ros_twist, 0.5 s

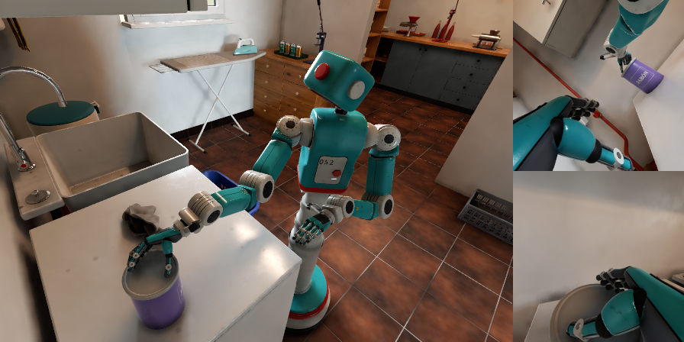R 514 -440 156, 83 -9 -55, 5 -97 23, 58, tips 11 -3 82, 14 64 83, 3 65 83, -8 65 80, -19 65 69. L 357 -119 87, 55 -53 -65, -47 45 -76, 63, tips 10 8 81, 14 -69 82, 3 -70 83, -8 -70 80, -19 -69 68. Camera 796 -236 620, -81 -1 -59, -5 100 5

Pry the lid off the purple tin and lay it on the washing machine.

right_twist: {linear: {x: -0.012, y: 0.014, z: -0.003}, angular: {x: 0.03, y: -0.02, z: 0.00}}
right_gripper: {position: 0.058}
right_thumb: {thumb_x: -0.002, thumb_y: -0.001, thumb_z: 0.001}
right_index: {index_x: 0.000, index_y: 0.000, index_z: 0.000}
right_middle: {middle_x: 0.000, middle_y: 0.000, middle_z: 0.000}
right_ring: {ring_x: 0.000, ring_y: 0.000, ring_z: 0.000}
right_little: {little_x: 0.000, little_y: 0.000, little_z: 0.000}
left_twist: {linear: {x: 0.000, y: 0.000, z: 0.000}, angular: {x: 0.00, y: 0.00, z: 0.00}}
left_gripper: {position: 0.063}
left_thumb: {thumb_x: 0.000, thumb_y: 0.000, thumb_z: 0.000}
left_index: {index_x: 0.000, index_y: 0.000, index_z: 0.000}
left_middle: {middle_x: 0.000, middle_y: 0.000, middle_z: 0.000}
left_ring: {ring_x: 0.000, ring_y: 0.000, ring_z: 0.000}
left_little: {little_x: 0.000, little_y: 0.000, little_z: 0.000}
